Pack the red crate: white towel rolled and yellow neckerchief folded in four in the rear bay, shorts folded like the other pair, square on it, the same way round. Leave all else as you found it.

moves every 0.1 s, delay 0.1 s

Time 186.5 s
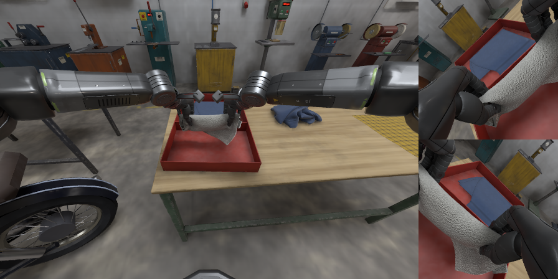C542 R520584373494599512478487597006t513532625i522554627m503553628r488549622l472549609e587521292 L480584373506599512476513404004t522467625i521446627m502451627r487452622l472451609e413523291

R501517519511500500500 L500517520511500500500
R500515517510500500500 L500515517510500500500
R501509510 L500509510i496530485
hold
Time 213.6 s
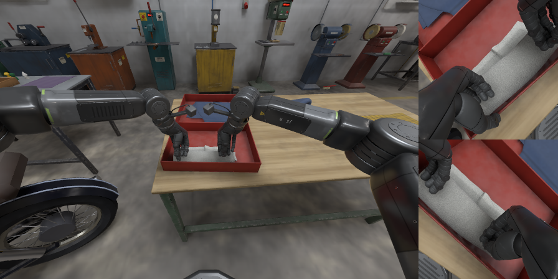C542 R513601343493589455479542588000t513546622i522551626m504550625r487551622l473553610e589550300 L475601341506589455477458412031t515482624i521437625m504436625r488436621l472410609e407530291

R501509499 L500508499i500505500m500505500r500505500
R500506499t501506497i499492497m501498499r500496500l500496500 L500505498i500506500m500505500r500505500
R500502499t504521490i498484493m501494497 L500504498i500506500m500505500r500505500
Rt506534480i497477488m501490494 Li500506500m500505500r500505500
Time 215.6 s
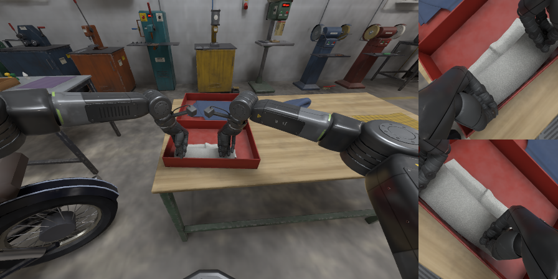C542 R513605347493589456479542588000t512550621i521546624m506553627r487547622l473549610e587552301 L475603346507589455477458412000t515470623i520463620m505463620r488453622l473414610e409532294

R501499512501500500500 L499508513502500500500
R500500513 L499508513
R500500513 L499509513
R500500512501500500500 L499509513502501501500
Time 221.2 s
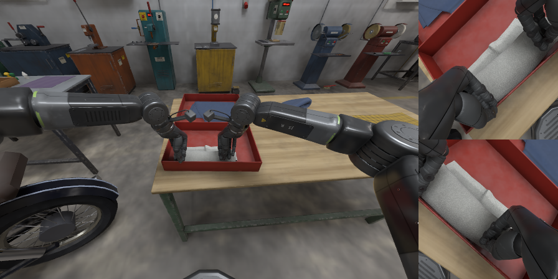C542 R513604341493590458479540589000t512550621i521546624m506553627r487547622l473549610e591551299 L475602338506591458477460411000t515467623i521457623m504456624r488453622l472413610e405528289

R500484504 L499485510t501496499
R500484504i497480489r500502500l500501500 L500484512t501495499i500497501m500496501r500496500
Rt506524486i499486493m499488494r500504500l500504500 L501491506t501494498i500498500m500497500
R500498500t505517491i500491496m498491496 L501497501t501493498
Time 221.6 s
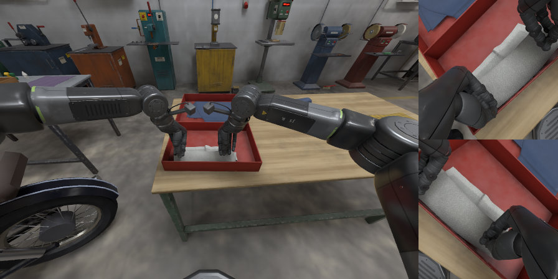C542 R513599342493590458479540589000t512550621i521546624m506553627r487547622l473549610e590548299 L474598341506590458477460411000t515468623i521457623m504456624r488453622l472413610e406528290

Rt504509495i501495498m499493497 Lt501492498i500499500
Rt502501499i501500500m500496498 Lt502491498i500500499
Rt500493502i499506502m501498499 Lt502491497m500501499
Rt500493502i499505502m500499499l500501500 Li500499500m500499500r499498500l500499500
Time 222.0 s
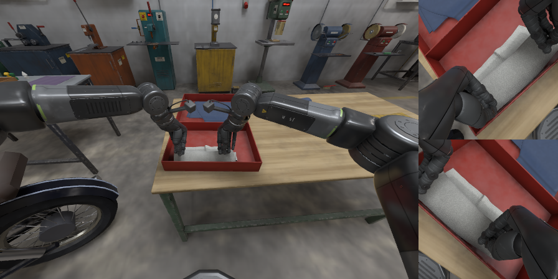C542 R513598343493590458479540589000t513550620i524545624m503553627r487551622l473552610e590548299 L474597342506590458477460411000t514466623i520457623m504453624r488450621l472413610e406528290

R501500500t500488502i501509503m500505500r500506500l499506500 L500500500t502497499i501491503m500493501r500495500l500504501
R501500501t500481502i502516503m499514502r500508499l499513500 L500500501t501505501i501482503m500486502r499484502l502513500
Rt500480502i501518502m500512501r500512500l500513500 L500501501t501509502i501479503m500482502r500489500l501514500
R500500500t501488501i500511499m501510499r500510500l500509500 L500501501i500483501m500487501l500508499
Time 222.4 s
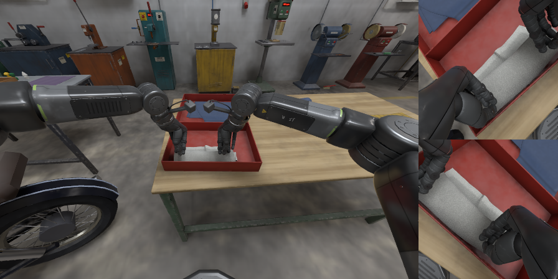C542 R513598343493590458479540589005t512538622i524555627m503559627r487556621l472559610e590548299 L474597342506590458477460411003t515465623i521449626m504446624r487443622l473419611e406528290

R500500500i499508498m501504498r500508500l501506500 L500500501i500491499r500495499e502500501
Ri498504499 L500500501t500501500r500495500l500503499e502500501
R500499500 L500500501e502500501
R500499501t501500501 L500501501e502502502
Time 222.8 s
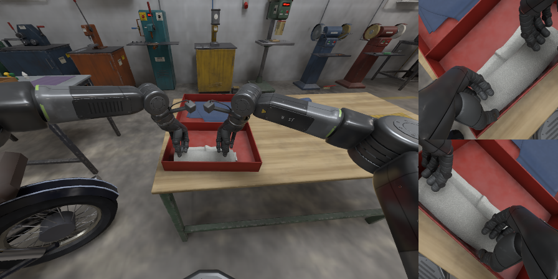C542 R513598343493590458479540589027t513526623i523567626m504568626r487566621l473569610e590549299 L474598343506590458477460411026t515474625i521434626m504433625r487435621l473428610e407528290

R500499501 L500500501e502502502
Ri499499500 L500500501e503501502
Rt501501501i499499499m500499500
hold
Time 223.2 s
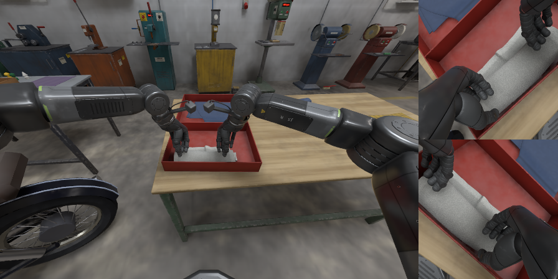C542 R513599344493590458479540589027t514526624i522568626m504568626r487568621l473570610e589549299 L474599344506590458477460411026t515473624i521433625m504433626r487432622l473430609e407528291

hold
hold
R500499496498500500500t500499500m500501500r500501500 L500498495497500500500t500502500i500499500m500499500r500499500l500499500
R501498494495500500500t500494500i500506500m500506500r500507500l500506500 L501498492494500500500t500507500i500494500m500493500r500494500l500494500
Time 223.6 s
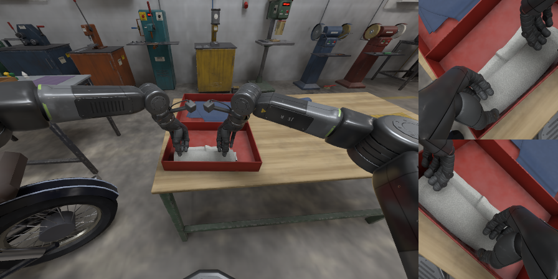C542 R513598344493590458479540589026t515526625i521567625m504567626r487568621l473570610e589549299 L474598344506590458477460411026t515473624i521433625m504433626r487432622l473430609e408528291

R501498492493500500500 L501498491493500500500r500494500
R501498491492500500500 L501498492493500500500
R500498491492500500500 L501498492493500500500m500499500
R501499492493500500500 L501498491493500500500
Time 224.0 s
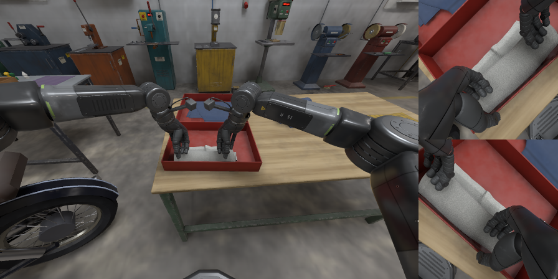C542 R514598340493586449479549585037t515521625i521573625m504573626r487574621l473576610e589549299 L475598340506586449477451416038t515480624i521427625m504426626r487426622l473424609e408529291

R500502494495499500500 L501502493495500500500
R500505496 L500505496
R500507498499500500500 L500508498499500500500
R501508499 L500508498499500500500
